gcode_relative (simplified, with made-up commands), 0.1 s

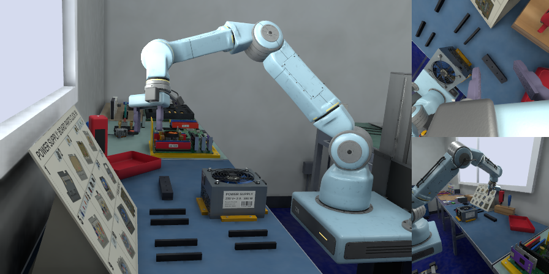R 628 14 205, 1 37 -93, 86 -47 -18, 54. Base. Camera 693 1067 411, -18 -96 -21, -98 17 6

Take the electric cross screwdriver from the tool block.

G91 G1 X9.8 Y0.7 Z5.9 A-1.4 B0.3 C-3.7 S53.8
